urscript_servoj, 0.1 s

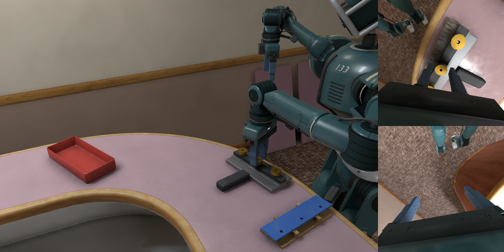R joints 127 52 -93 126 -56 97 -104, 304 -178 177, 0 0 -100, 0 100 0, 110. L joints 96 60 -88 118 -84 94 -160, 397 242 50, 1 0 -100, 63 78 0, 40. Torso joints 473. Base. Camera 541 1084 590, 6 -89 -45, -100 -5 -5
servoj([2.2187, 0.9082, -1.6310, 2.2047, -0.9803, 1.6946, -1.8187]) # right
rq_move(0) # right
servoj([1.6776, 1.0453, -1.5442, 2.0588, -1.4721, 1.6427, -2.8001]) # left
rq_move(162) # left
set_torso([0.473])
set_base([0.000, 0.000, 0.0000])

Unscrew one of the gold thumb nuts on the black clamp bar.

servoj([1.6710, 1.0461, -1.5474, 2.0607, -1.4791, 1.6360, -2.7994]) # left
set_base([0.000, 0.000, 0.0001])
